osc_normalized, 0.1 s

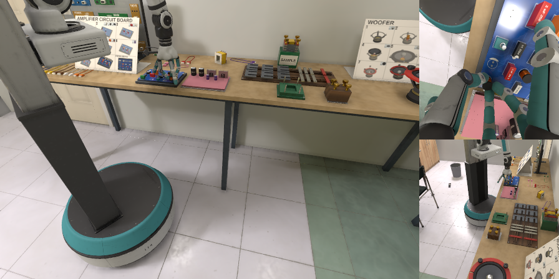R 453 8 829, 0 -1 -100, 100 -2 0, 14, tips 0 -15 147, 101 -33 139, 7 11 145, -10 14 147, -100 -33 139. Base. Camera -81 -889 1239, 52 58 -63, 74 -67 -1

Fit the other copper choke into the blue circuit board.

[0.004, -0.001, -0.005, 0.000, 0.000, 0.000, 1.00, 0.000, 0.000, 0.000, 0.008, -0.001, -0.008, 0.000, 0.000, 0.000, 0.000, 0.000, 0.000, 0.000, 0.000, 0.000, 0.000, 0.000, 0.000]
